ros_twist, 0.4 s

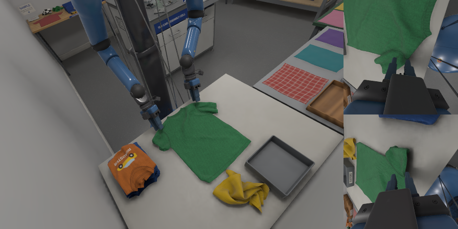R 273 -225 52, 61 -5 -79, -70 -50 -51, 24. L 268 59 53, 46 -18 -87, -88 3 -48, 24. Base. Camera 790 -385 796, -56 28 -78, 61 78 -16

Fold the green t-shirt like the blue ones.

right_twist: {linear: {x: 0.009, y: 0.000, z: 0.114}, angular: {x: -0.14, y: 0.17, z: 0.28}}
right_gripper: {position: 0.030}
left_twist: {linear: {x: 0.000, y: 0.051, z: 0.119}, angular: {x: -0.08, y: 0.16, z: 0.34}}
left_gripper: {position: 0.028}
cmd_vel: {linear: {x: 0.000, y: 0.000}, angular: {z: 0.000}}
